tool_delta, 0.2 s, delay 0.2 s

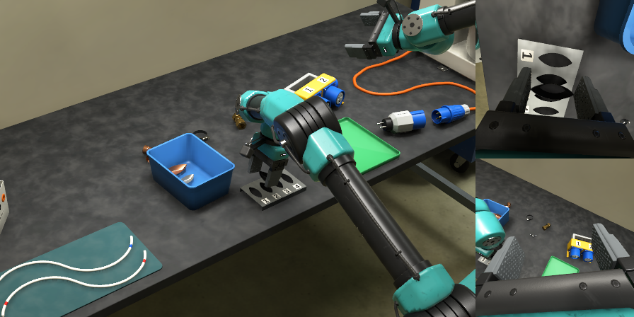R 323 898 1733, -79 30 54, 41 -39 82, 94. L 102 1248 1622, -18 97 -14, -60 0 80, 61. Camera 1309, 2 59 80, 100 -3 0

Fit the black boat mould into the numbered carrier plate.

L497499514500499500498
